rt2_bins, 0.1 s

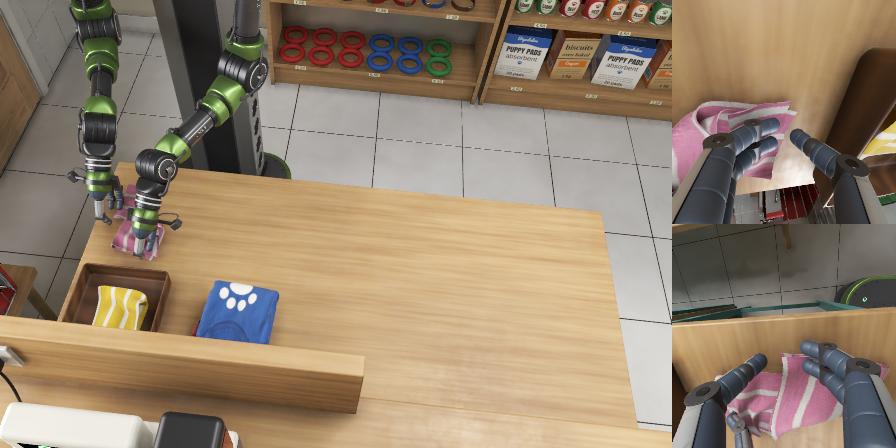R 490 -96 22, 13 2 -99, -99 -6 -13, 36, tips 0 -27 146, 12 26 147, -12 27 147. L 584 23 23, 21 -20 -96, 98 8 20, 11, tips 0 15 145, 12 -13 146, -12 -14 146. Base. Camera 1303 588 1356, -55 -6 -83, -17 99 4

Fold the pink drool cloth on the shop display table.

0 129 127 128 128 128 128 178 128 128 128 128 128 128 128 128 128 128 128 128 128 128 128 231 128 128 128 128 128 128 128 128 128 128 128 128
